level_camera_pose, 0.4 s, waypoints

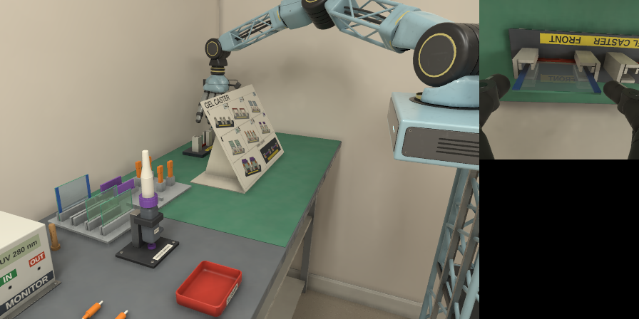R -89 354 1501, -2 100 -2, -38 -3 -92, 110, tips 0 -70 176, 30 107 170, 0 63 178, -30 107 170. Base. Camera 468, 1 34 94, 100 -3 0
R478589625498600498462497408110t500500500i500500500m500500500r500500500 B500500500

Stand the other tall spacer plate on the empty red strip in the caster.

R475576620499600499462498408118t500497500i500517487m500504500r500517487
